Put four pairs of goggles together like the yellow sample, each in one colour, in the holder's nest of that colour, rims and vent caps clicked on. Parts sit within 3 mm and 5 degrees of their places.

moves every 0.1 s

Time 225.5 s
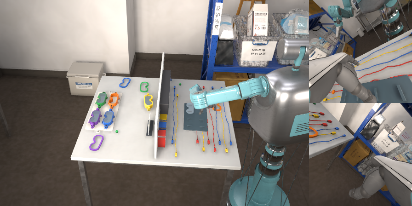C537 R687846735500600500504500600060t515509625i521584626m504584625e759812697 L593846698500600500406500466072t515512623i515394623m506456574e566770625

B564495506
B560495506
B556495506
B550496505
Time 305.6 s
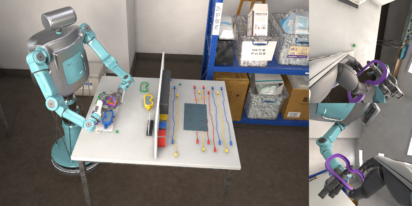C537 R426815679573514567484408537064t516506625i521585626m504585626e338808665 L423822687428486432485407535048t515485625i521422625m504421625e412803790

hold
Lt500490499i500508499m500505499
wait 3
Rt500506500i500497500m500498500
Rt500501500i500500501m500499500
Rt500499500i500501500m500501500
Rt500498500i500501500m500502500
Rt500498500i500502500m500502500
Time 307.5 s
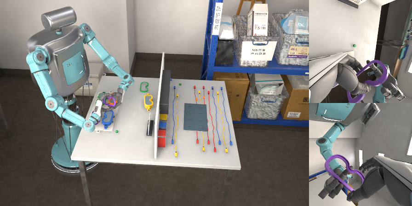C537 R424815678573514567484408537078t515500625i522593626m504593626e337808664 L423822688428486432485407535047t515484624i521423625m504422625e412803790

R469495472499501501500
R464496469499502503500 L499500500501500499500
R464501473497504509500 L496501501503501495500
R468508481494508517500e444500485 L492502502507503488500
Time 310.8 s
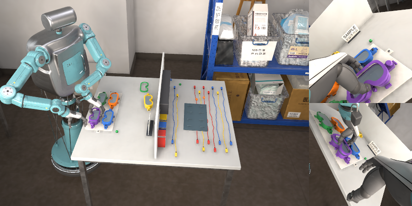C537 R372844651500600500595500531078t515500625i522593626m504593626e283770633 L395855696491600499401491506047t515484624i521423625m504422625e404795764

hold
L500502501499500499500
L500504502498500499500e498506506
L500505501498500499500e496509506
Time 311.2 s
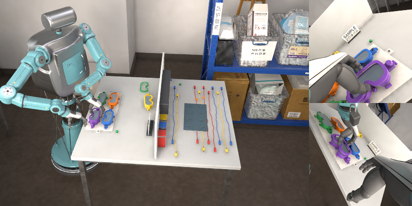C537 R372844651500600500595500531078t515500625i522593626m504593626e283770633 L395856696492600498400492506047t515485624i520423625m504422625e404796765

L501505500e495508504
L500504500
L500502500
L498501500
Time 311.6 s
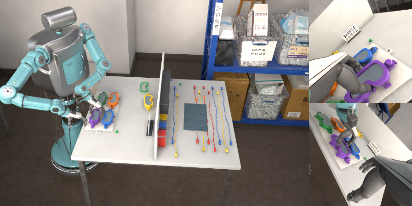C537 R372844651500600500595500531078t515500625i522593626m504593626e283770633 L395857696492600497400493506047t515485624i520423625m504422625e403798766

L496501500
L495501500500500496500
L497502500500500493500e490505498
L498503500500500493500
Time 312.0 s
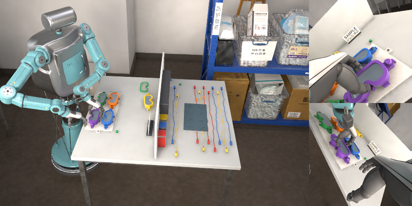C537 R372844651500600500595500531078t515500625i522593626m504593626e283770633 L394858696497600497400498506047t515484624i520423625m504422625e400799765

L499503500500500494500e491506501
hold
hold
hold
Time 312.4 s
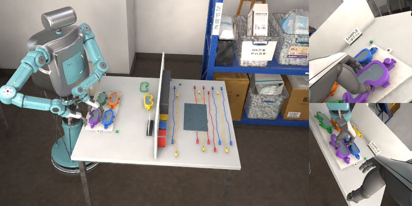C537 R372844651500600500595500531078t515500625i522593626m504593626e283770633 L394858696502600497400503506047t515484624i520423625m504422625e398800765

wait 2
Lt500495500i500503500m500502500
Lt499500500i500501500m500501500
Lt500501500i500499500m500499500
Lt500501500i500498500m500498500
Lt500502500i500498500m500497500
Lt500502500i500498500
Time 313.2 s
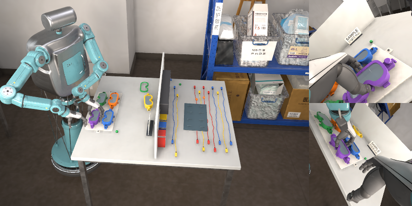C537 R372844651500600500595500531078t515500625i522593626m504593626e283770633 L394858696503600497400503506053t515487625i521420626m504419625e398800765

Lm500499500
Li500498500
L500500500
Le498503503
L500498500
L500495501e497504504
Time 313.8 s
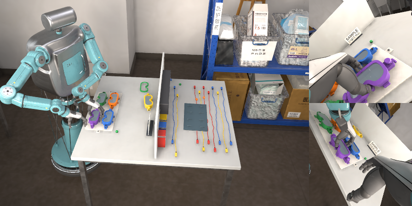C537 R372844651500600500595500531078t515500625i522593626m504593626e283770633 L394858696503600497400503506054t515488625i521418626m504419625e397801765

L503493500500500501500t501498500i501501500e500502504
L505493500501500503500t501494500i500504500m500502500
L509495500502500504500t500499500i500501500m500501500
L510497501503500505500t500495500i500503500m500503500
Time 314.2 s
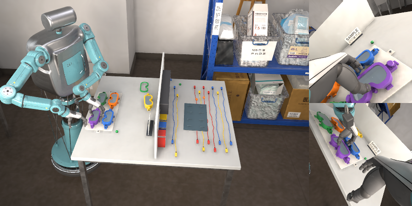C537 R372844651500600500595500531078t515500625i522593626m504593626e283770633 L396856696499600498400499506049t515485625i521421626m504420625e398801766

L509500501502500505500t500501500i501500500m500501500
L504504500
L501506500i500499500m500499500
L500507500
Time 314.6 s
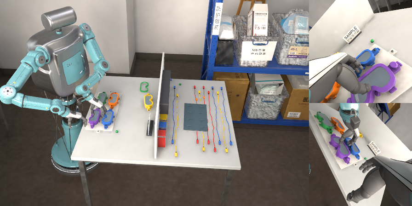C537 R372844651500600500595500531078t515500625i522593626m504593626e283770633 L398856696495600500400495506049t515485625i522421626m504421625e399801767

L500509501
L499512501
L499514502501500499500t501501500
L499516502
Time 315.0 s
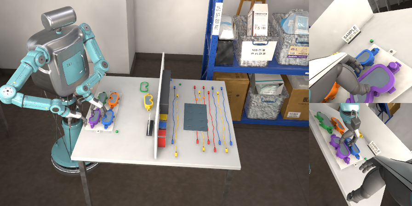C537 R372844651500600500595500531078t515500625i522593626m504593626e283770633 L398857696493600499400493506050t514485624i521421626m504420625e399801767

L499517503
Lt503501501
L499512504
L499505503t504501502
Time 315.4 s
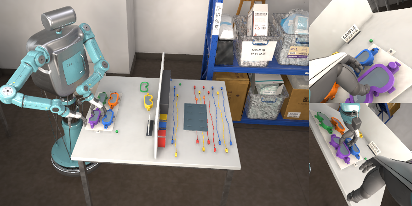C537 R372844651500600500595500531078t515500625i522593626m504593626e283770633 L398857696492600499401492506050t514485623i521421626m504420625e399801767

L499497503t504501502
L499490502
L500487500t501501500
Lt498500499
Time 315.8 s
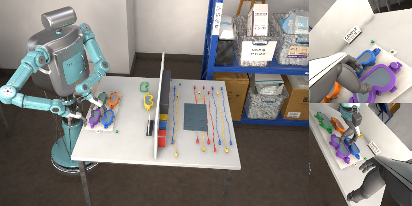C537 R372844651500600500595500531078t515500625i522593626m504593626e283770633 L398854697494600500400494506051t517486625i521421626m504420625e400801767

hold
L500500500
hold
hold
L507499508500504500500t500494500i500505500m500505500
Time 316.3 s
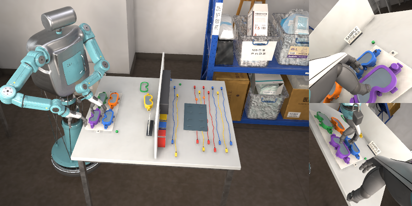C537 R372844651500600500595500531078t515500625i522593626m504593626e283770633 L398853697495600500400495506051t515486624i521421626m504420625e400800767

L516498517500508500500t500490500m500510500e524499521
L528498527500512500500t500495500i500506500m500505500e535496536
L535497534499516500500t500496500i500506500m500505500e539493547
L539497539499518499500t500497500i500505500e540489556
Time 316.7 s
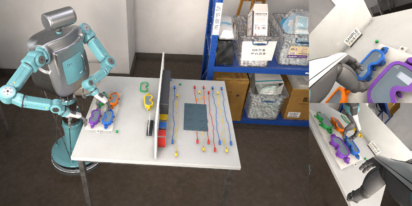C537 R372844651500600500595500531078t515500625i522593626m504593626e283770633 L408852707496600500403496522036t515479624i521428626m504428625e412799780

L541497542499519499500i500502499e537485560
L543496542500519500500t500499500i500501500e532480562
L542496542500520500500t500499500i500502500m500501500e526476563
L542496542499519499500t500495499i500505499m500502499e520473561
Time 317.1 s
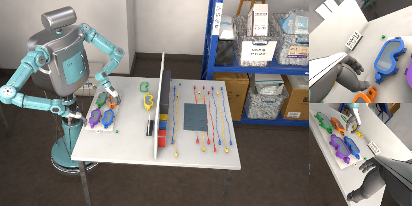C537 R372844651500600500595500531078t515500625i522593626m504593626e283770633 L425851724497600501413497548031t515477624i521431625m504430625e426791806

L542496542499519499500t500499500i500501500m500501500e514470559
L542496542500519500500i500498500m500499500
L542496542500519500500
L542497542500520500500
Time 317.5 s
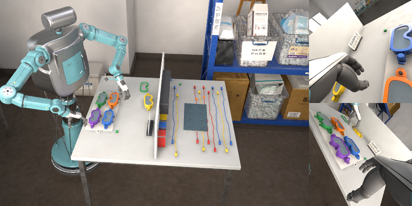C537 R372844651500600500595500531078t515500625i522593626m504593626e283770633 L443849741498600501429498570029t515475624i521431625m504431625e430779829

L542497542499520500500
L541496541499519500500e501466527
L540496539500519499500
L536496534500517499500
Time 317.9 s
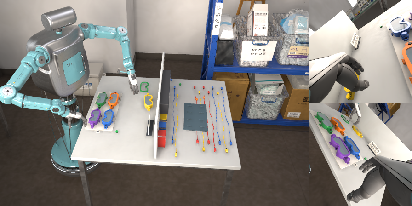C537 R372844651500600500595500531078t515500625i522593626m504593626e283770633 L460848759499600501451498587030t515475624i521430625m504430625e430765841

L531496529499514499500
L526497525500511499500
L520498520500509500500
L513499513500507500500
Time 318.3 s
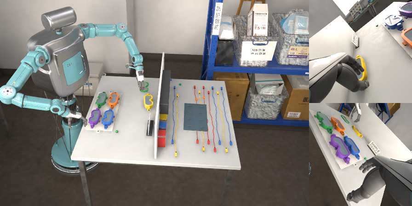C537 R372844651500600500595500531078t515500625i522593626m504593626e283770633 L471846769500600500466499594030t515475624i521430625m504430625e430761843

L506499506500504500500
L501500501500502500500
hold
hold
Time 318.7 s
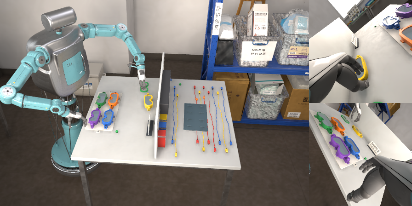C537 R372844651500600500595500531078t515500625i522593626m504593626e283770633 L473846771500600500470500595030t515475624i521430625m504430625e430762843

L500500500
B497503500
B492509499
B485518498
B479526497
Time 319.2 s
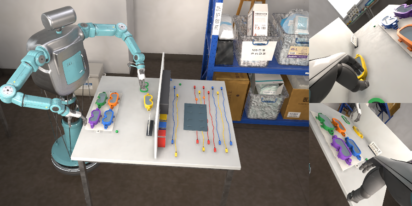C537 R371844655500600501595500531078t515500625i522593626m504593626e282770638 L472846775500600500470499595030t515475624i521430625m504430625e429762848

B473533496
B468538495
B463543495
B460547494
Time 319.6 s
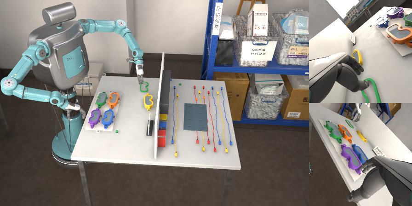C537 R365844675500600500596500530078t515500625i522593626m504593626e276770659 L467846794500600500472500596030t515475624i521430625m504430625e425762867

B458551494
B457552494
B457552494
B458551494
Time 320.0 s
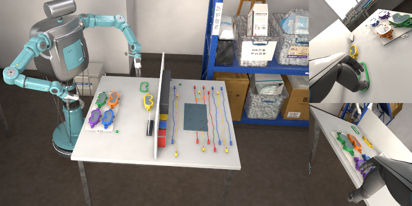C537 R357844704500600500596500528078t515500625i522593626m504593626e268770689 L462846820500600500473500596030t515475624i521430625m504430625e421762894

B460548494
B463544494
B466540495
B471535496
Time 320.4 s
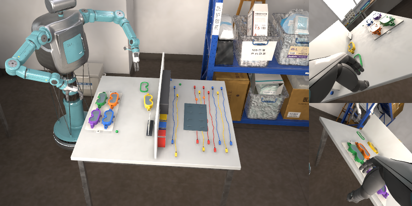C537 R350844728500600500597500526078t515500625i522593626m504593626e261770715 L457846843500600500475500597030t515475624i521430625m504430625e418762917

B477528497
B483520498
B489512498
R500501498 B495506499
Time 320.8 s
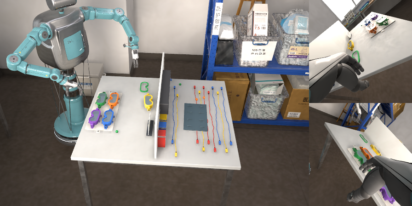C537 R347844741500600500597500525078t515500625i522593626m504593626e258770728 L455846854500600500476500597030t515475624i521430625m504430625e416762929

B499507498
B500517495
B499530491
B498543488
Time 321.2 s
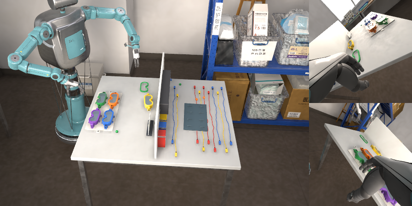C537 R349844745500600501597500524078t515500625i522593626m504593626e259770735 L458846857500600500477500597030t515475624i521430625m504430625e421762933

B498552486
B498559484
B498563482
B498564481
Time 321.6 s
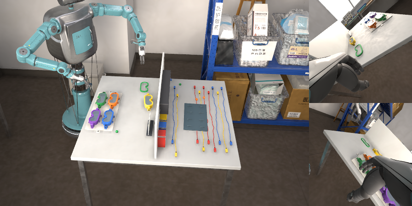C537 R356844765500600500598500519078t515500625i522593626m504593626e266770759 L471846872500600500482500598030t515475624i521430625m504430625e437762949

B498562482
B498558483
B498552485
B498543487
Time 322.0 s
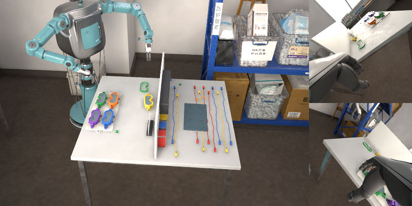C537 R364844786500600500599500514078t515500625i522593626m504593626e274770783 L484846887500600500487500599030t515475624i521430625m504430625e454762965

B499532491
B499520494
B500509497
B504506496
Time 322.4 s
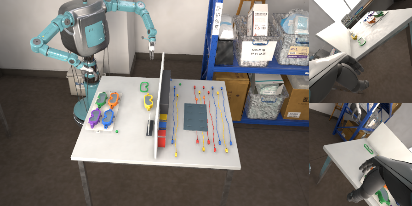C537 R368844794500600500599500512078t515500625i522593626m504593626e277770793 L490846892500600500489500599030t515475624i521430625m504430625e461762971

B510512490
B516523482
B522533475
B528541470
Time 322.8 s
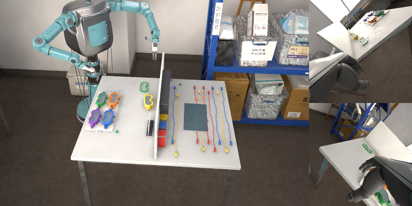C537 R372844795500600500600500507078t515500625i522593626m504593626e282770799 L499846887500600500494500600030t515475624i521430625m504430625e475762968

B533547465
B536551462
B538552460
B538552460
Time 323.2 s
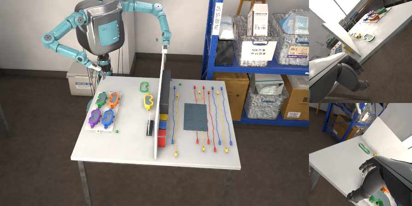C537 R385844799500600500600500496078t515500625i522593626m504593626e296770814 L521846877500600500505500600030t515475624i521430625m504430625e506762959

B537551461
B534548463
B530542467
B525536472
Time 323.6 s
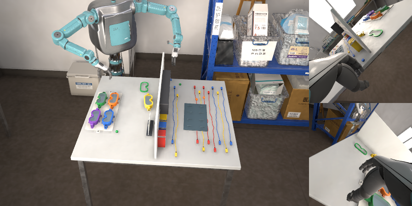C537 R398844802500600500599500485078t515500625i522593626m504593626e310770826 L542846864500600500516500599030t515475624i521430625m504430625e536762947

B519528479
B513518486
B506509493
B505505491
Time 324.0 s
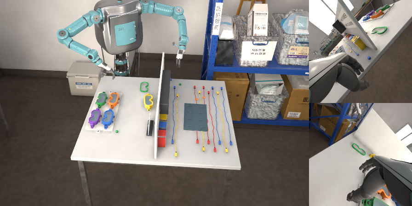C537 R403844803500600500598500480078t515500625i522593626m504593626e317770831 L550846857500600500521500598030t515475624i521430625m504430625e548762941

B512508479
B524515461
B533521447
B536523441
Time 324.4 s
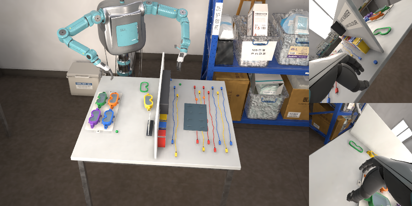C537 R400844800500600500595500470078t515500625i522593626m504593626e318770837 L552846839500600500531500595030t515475624i521430625m504430625e559762923

B534522445
B527518456
B516511473
hold
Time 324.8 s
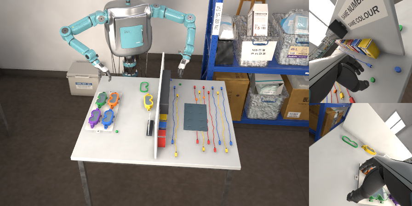C537 R398844797500600500590500457078t515500625i522593626m504593626e320770845 L553846815500600501544500590030t515475624i521430625m504430625e571762898

hold
hold
hold
hold
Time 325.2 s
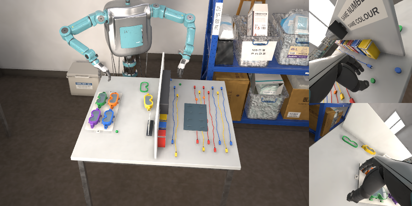C537 R397844798500600500590500457078t515500625i522593626m504593626e320770845 L552846816500600500544500590030t515475624i521430625m504430625e571762898

hold
hold
L499508498
L499518496
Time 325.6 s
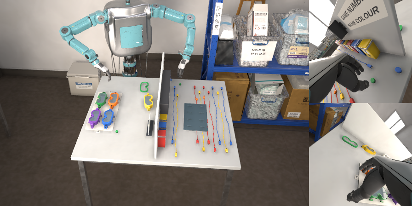C537 R397844798500600500590500457078t515500625i522593626m504593626e320770845 L552847816500600500544500590030t515475624i521430625m504430625e570763898

L498526494500501500500
L499529494
L499526496
L500519498
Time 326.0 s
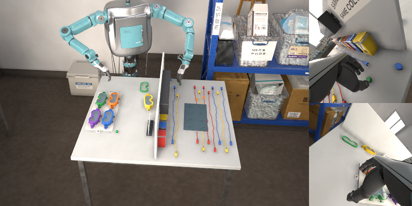C537 R397844798500600500590500457078t515500625i522593626m504593626e320770845 L552858814500600500544500590030t515475624i521430625m504430625e567770893

L500509499
hold
hold
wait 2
L499503501
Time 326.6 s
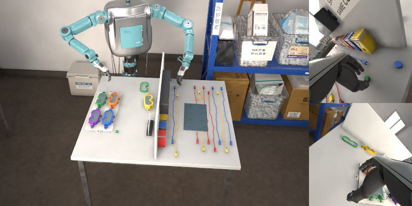C537 R397844798500600500590500457078t515500625i522593626m504593626e320770845 L552860813500600500544500590030t515475624i521430625m504430625e566772893

L499507501499501500500
L499509501
L500510500t500497500i500502500m500502500
L500509500t500495500i500504500m500505500
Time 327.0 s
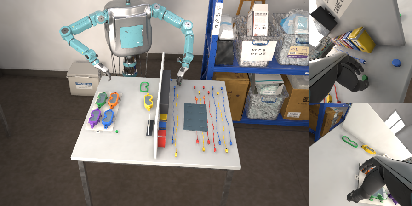C537 R397844798500600500590500457078t515500625i522593626m504593626e320770845 L552864814500600499545501589029t515475624i521431625m504431625e565775893

L500507500i500504500
L500504500t500496500i500504500m500505500
Lt500496500i500504500m500505500
Lt500496500i500504500m500505500
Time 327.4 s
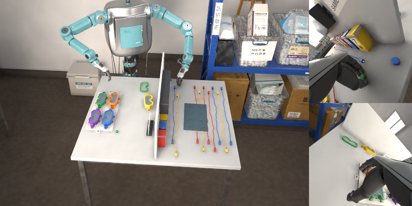C537 R397844798500600500590500457078t515500625i522593626m504593626e320770845 L552866814500600499545501589018t516470624i521436625m504437625e565776892

Lt500496500i500504500m500505500
Lt500498500i500504500m500505500
Lt499500500i500505500m500499500
Li500503500
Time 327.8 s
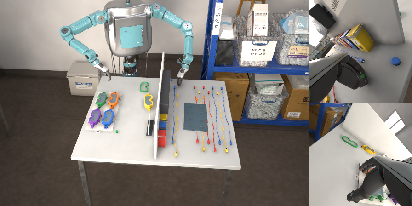C537 R397844798500600500590500457078t515500625i522593626m504593626e320770845 L551866814500600499545500589013t516469625i521440626m504440626e565776892

Lt500494498i500501499m500503499
Lt501489497i500503498m500505499
Lt501491498m500504499
Lt501494498i500503499
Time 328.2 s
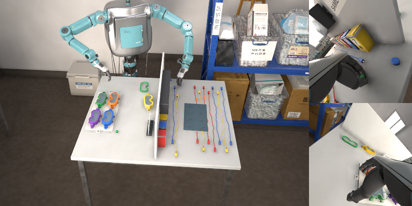C537 R397844798500600500590500457078t515500625i522593626m504593626e320770845 L551866814500600499545500589011t515467624i521441625m504440626e565776892

L500494500
L500482500
L501465499t500494499e511474504
L501451500e514464508
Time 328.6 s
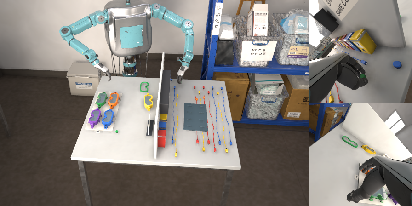C537 R397844798500600500590500457078t515500625i522593626m504593626e320770845 L551858814500600499545501589012t516467624i522441625m504440626e567771893

L500441500
L500437500t500493498i499503499
L500435500t500492498i499504499m500504498
L500435500
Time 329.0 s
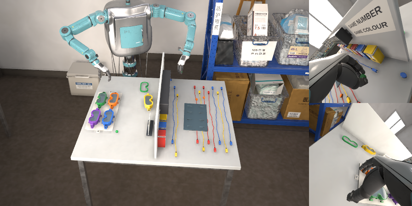C537 R397844798500600500590500457078t515500625i522593626m504593626e320770845 L552833813500600499545501589012t516467624i521441625m504440626e572757900

L500436499t500492498e504475510
L500436499
L499435500t500493498i500503499
L499436500t500494498m501503499
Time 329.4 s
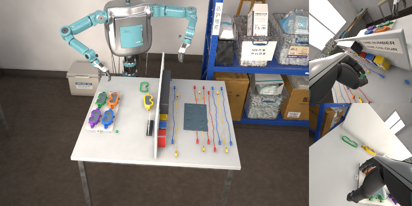C537 R397844798500600500590500457078t515500625i522593626m504593626e320770846 L551806813500600499545501589011t516467624i521441625m503441625e574747904

L491441502501497500500t500493498
L476449507501493500500t500492498i500504499m501504499
Re499500500 L459465513500489500500t500494499i500502500m500503499e500483507
L447483518500486500500t500493498i500503499m500504498
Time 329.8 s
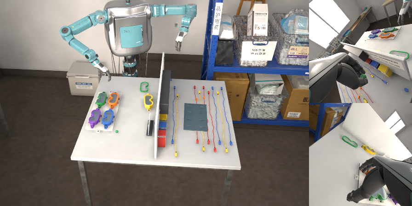C537 R397844798500600500590500457078t515500625i522593626m504593626e320770845 L542785816501600500537500593012t516467624i521440625m504440626e574740907

L441496519500484501500i499504499
L438500519501483501500t500492497i499504498
L438501520501483501500t500492498
L438501520500483501500
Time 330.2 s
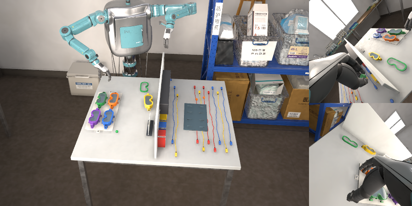C537 R397844798500600500590500457078t515500625i522593626m504593626e320770845 L518784825501600500515500599011t516467624i521441625m504440625e572736901

L444511518500484501500i500504499e483486454
L455527514500487501500
L471538509501492501500
L487541505501496501500
